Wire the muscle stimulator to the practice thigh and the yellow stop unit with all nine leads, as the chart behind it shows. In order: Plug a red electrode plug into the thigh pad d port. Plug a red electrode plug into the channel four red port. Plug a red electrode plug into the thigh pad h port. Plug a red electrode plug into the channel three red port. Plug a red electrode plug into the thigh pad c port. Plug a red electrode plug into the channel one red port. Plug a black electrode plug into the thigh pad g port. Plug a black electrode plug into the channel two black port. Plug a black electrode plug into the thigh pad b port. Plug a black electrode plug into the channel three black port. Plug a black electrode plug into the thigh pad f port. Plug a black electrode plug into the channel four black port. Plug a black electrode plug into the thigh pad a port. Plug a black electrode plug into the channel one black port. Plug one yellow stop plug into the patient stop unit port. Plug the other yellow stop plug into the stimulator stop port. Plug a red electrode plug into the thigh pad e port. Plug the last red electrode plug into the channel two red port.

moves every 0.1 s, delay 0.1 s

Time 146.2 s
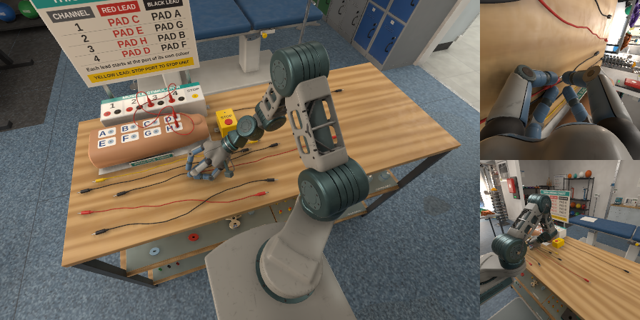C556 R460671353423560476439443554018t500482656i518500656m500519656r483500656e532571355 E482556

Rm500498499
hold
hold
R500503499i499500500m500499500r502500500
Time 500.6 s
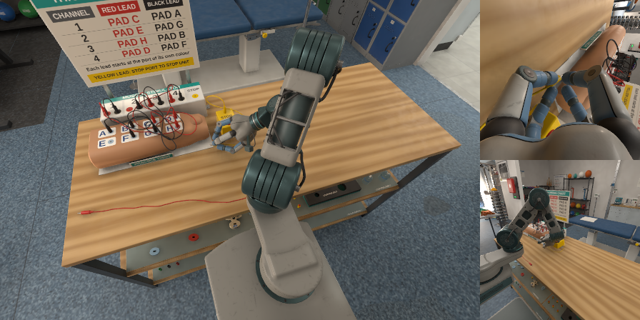C556 R481661380420560499456443569015t500482656i518500656m500516656r481500656e537562352 E482556

R498448502510496498500
R496452506513495497500
R494458509515494496500m500499499r503500499
R493467511516493495500t500502499i498500499m500498499r504500499
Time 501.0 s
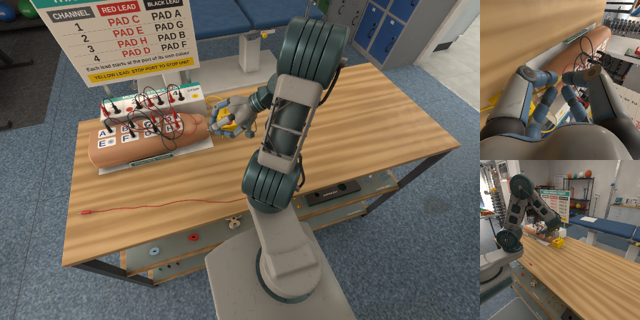C556 R481640382423563505450435558015t500482656i518500656m500516656r481500656e529551335 E482556

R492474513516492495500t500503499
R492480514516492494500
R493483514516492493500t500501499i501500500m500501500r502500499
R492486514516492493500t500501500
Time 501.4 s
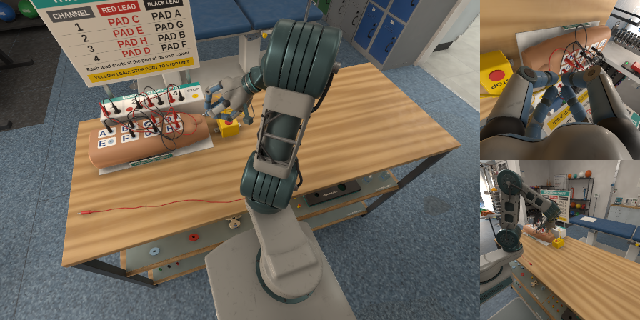C556 R477627388428568513438429532013t500483656i516500655m500515655r481500657e522548325 E482556

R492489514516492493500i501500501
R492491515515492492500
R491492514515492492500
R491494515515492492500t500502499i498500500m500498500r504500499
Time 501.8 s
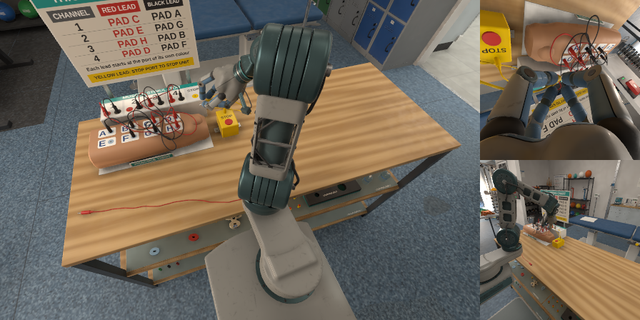C556 R474623394434572519428431510014t500482657i518500656m500516655r481500656e519547322 E482556

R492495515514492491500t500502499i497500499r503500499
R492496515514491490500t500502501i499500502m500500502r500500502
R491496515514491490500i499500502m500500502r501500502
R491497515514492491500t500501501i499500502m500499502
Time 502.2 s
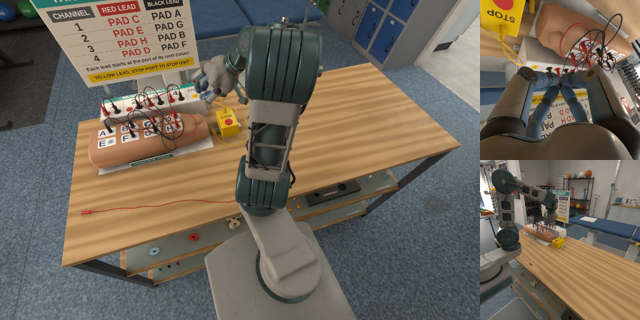C556 R471621401441576528419444483011t500485657i516500656m500515656r484500656e514547320 E482556

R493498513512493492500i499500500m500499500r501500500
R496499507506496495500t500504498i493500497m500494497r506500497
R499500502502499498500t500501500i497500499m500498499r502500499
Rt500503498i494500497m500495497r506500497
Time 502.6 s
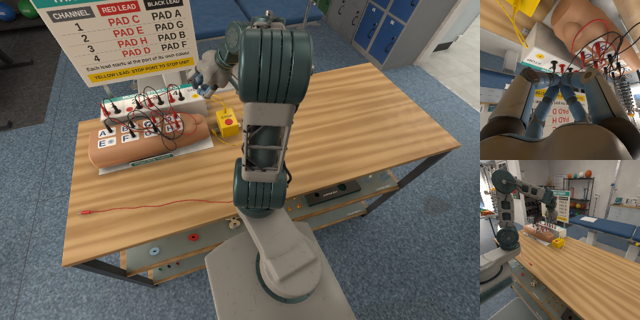C556 R468620406446577533416455469006t500487656i513500656m500512656r487500656e512547320 E482556

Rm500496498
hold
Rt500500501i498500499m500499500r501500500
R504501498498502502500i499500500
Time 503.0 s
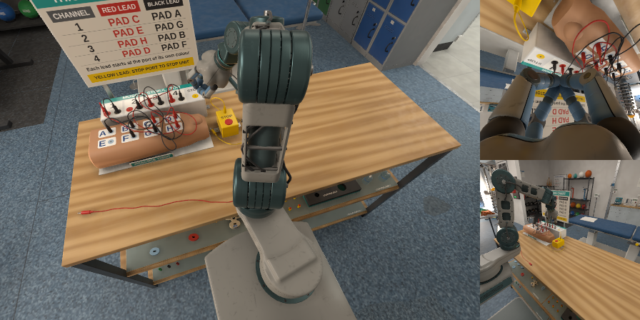C556 R468620406446577533416455469004t500488656i512500656m500511655r488500655e512547320 E482556

R512504493495507505500t500496501i503500501m500503501r497500501
R520506490492511508500t500492500i508500501m500508501r492500501
R522507489490513509500t500491500i509500501m500510501r491500501
R522508489490512509500t500494501
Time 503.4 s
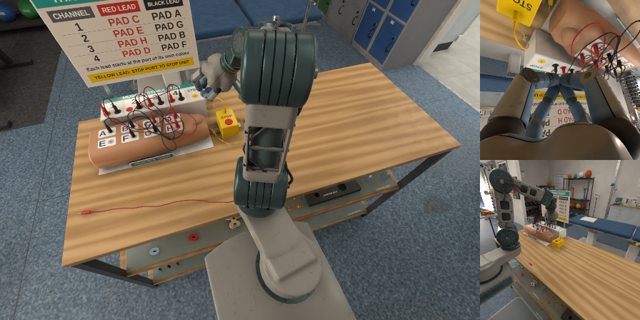C556 R473622403444576533417448480012t500484657i515500657m500515656r485500657e514547319 E482556

R522508489490512509500
R522507489490512509500i502500500
R521507489489511509500
R521508489489511508500
